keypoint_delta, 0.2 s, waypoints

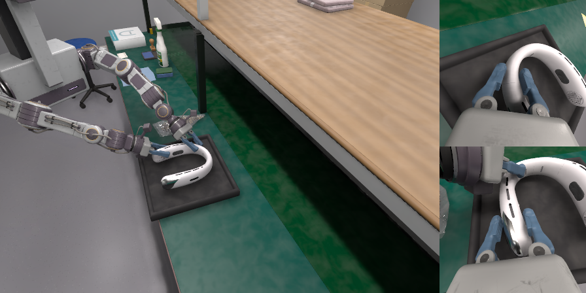R -206 690 751, 85 49 21, 34 -20 -92, 35. L -85 689 780, 69 57 -45, -41 -21 -89, 22. Base. Camera 757, 0 66 75, 100 0 0

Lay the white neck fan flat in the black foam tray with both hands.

R501516500505499489498502504 L502516500509505520491496480 B500500500
